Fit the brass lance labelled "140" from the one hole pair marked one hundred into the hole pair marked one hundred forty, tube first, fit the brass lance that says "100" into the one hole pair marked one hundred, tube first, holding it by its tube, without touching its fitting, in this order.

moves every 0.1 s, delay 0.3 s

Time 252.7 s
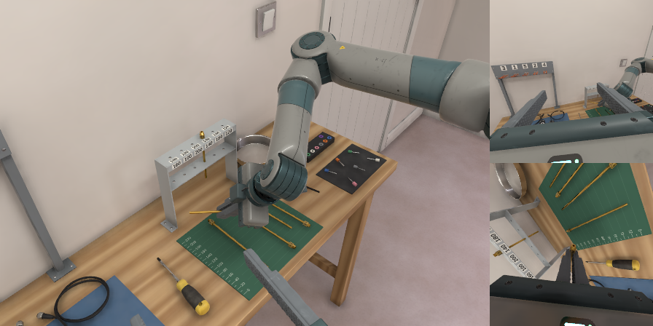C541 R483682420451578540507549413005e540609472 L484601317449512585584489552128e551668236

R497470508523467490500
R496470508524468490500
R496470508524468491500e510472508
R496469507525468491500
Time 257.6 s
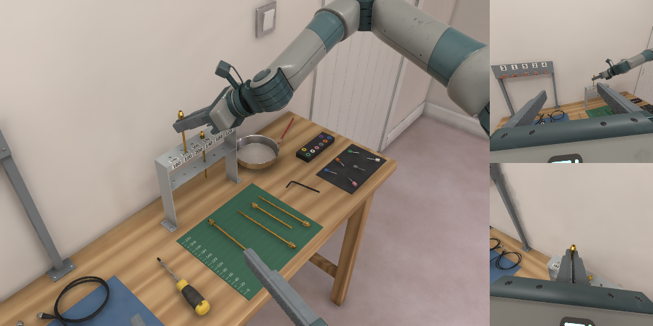C541 R458644454421553529535500594005e569586493 L484601317449512585584489553128e551668236

R501500499
R501501499500500500509
R501503499
R501504499
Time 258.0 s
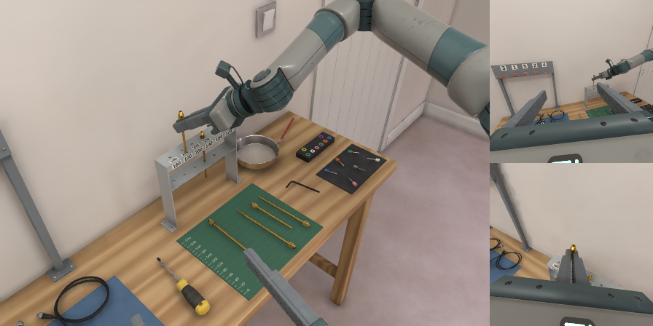C541 R458644454421553529535500594005e569586492 L484601317449512585584489553128e551668236

hold
R501503499500500499509
hold
hold
hold
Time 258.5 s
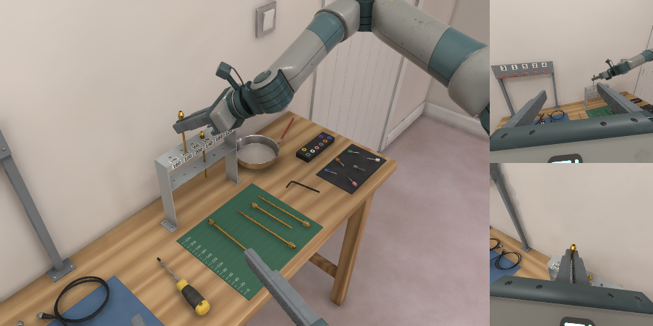C541 R458644454420553530535500594006e569586492 L484601317449512585584489553128e551668236

R502502499
R502504499
R501506499
R501507500
R501506500
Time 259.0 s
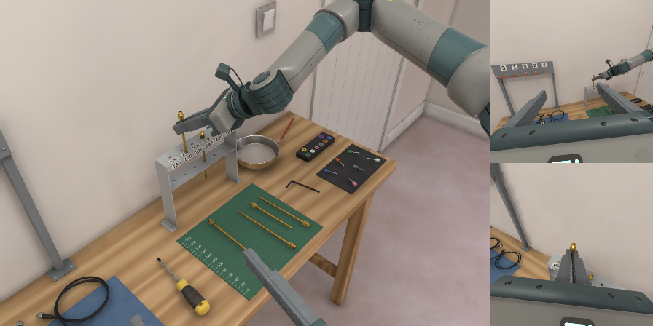C541 R458645454421553530535500594006e568586492 L484601317449512585584489553128e551668236

hold
hold
hold
R501497499500500500490
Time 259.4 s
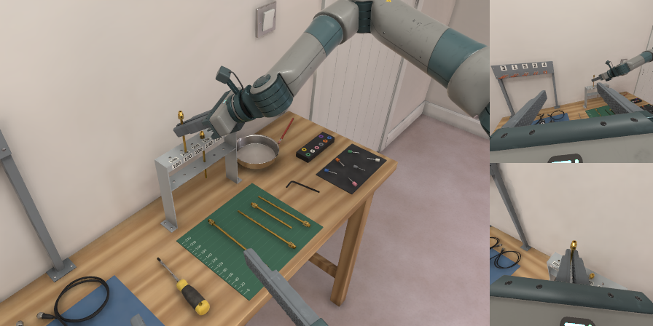C541 R458647453421553530535500594006e568587492 L484601317449512585584489553128e551668236

R500494500
R495492501
R491491502
R492493502
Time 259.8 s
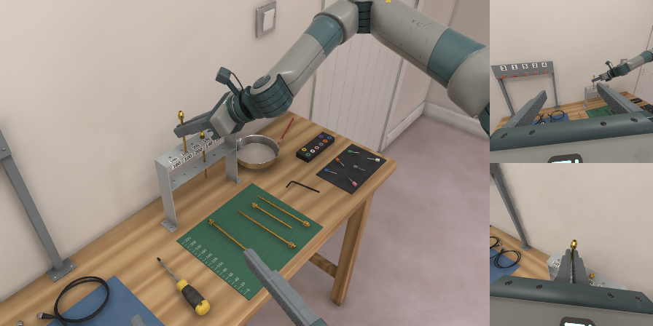C541 R458648454421553530535500594006e568587492 L484601317449512585584489553128e551668236

hold
hold
R501498499
hold
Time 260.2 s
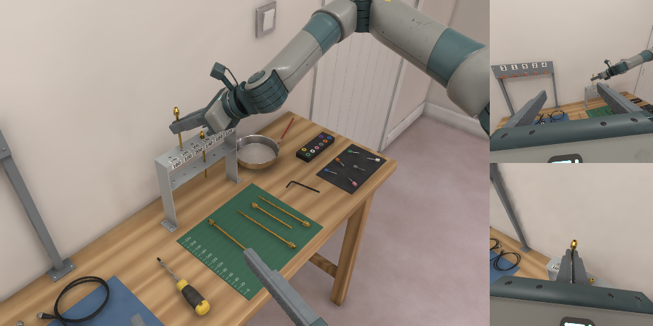C541 R455645455421554529535500594005e568586492 L484601317449512585584489553128e551668236

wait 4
R501501499
R501503499
R501504499
R501503499
R502503499
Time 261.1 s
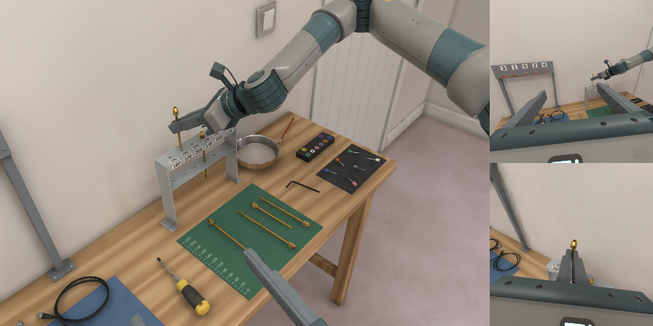C541 R455645455421553530535500594005e567586492 L484601317449512585584489553128e551668236

R502503499
R502503499
R501503499
hold
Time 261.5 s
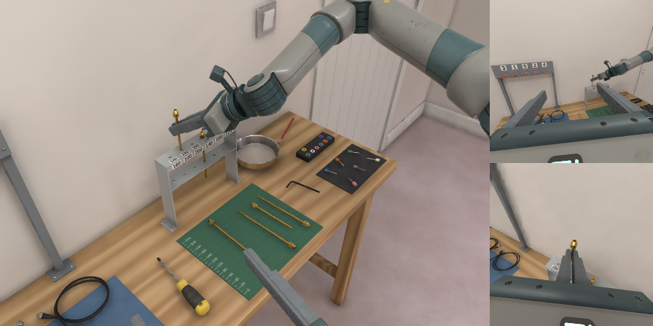C541 R455647455421553530535500594005e567587492 L484601317449512585584489553128e551668236

hold
hold
hold
R501505499
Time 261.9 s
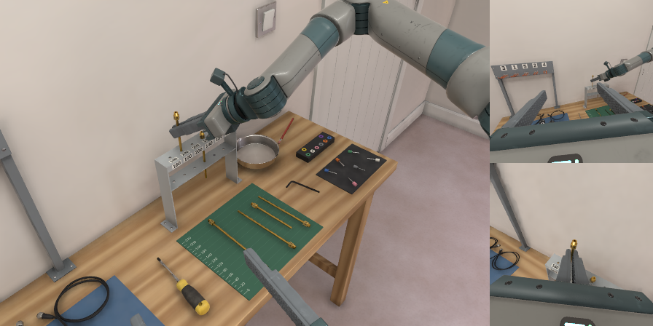C541 R455649455421553530535500594005e567588492 L484601317449512585584489553128e551668236

R501513499
R501517499
R502517499
R502515499
R502514499e493503496
